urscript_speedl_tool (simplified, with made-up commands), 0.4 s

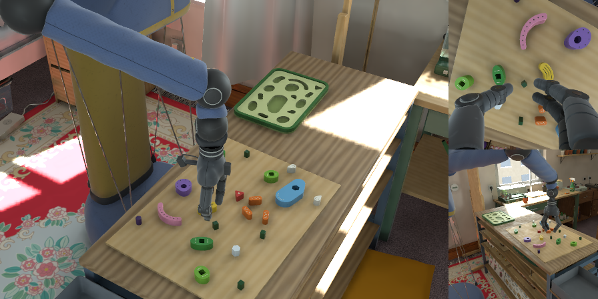R -23 1090 1113, -1 100 0, 22 0 97, 38, tips 0 -31 176, 15 29 178, -15 29 178. Base. Camera 1185, 1 63 78, 100 -1 0

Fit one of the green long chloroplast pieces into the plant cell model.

speedl(in_tool([0.017, -0.118, 0.041, -0.01, -0.02, -0.37]), a=5)
rq_move(191)
set_thumb([0.000, 0.000, 0.000])
set_index([0.000, 0.000, 0.000])
set_middle([0.000, 0.000, 0.000])
set_base([0.000, 0.000, 0.000])
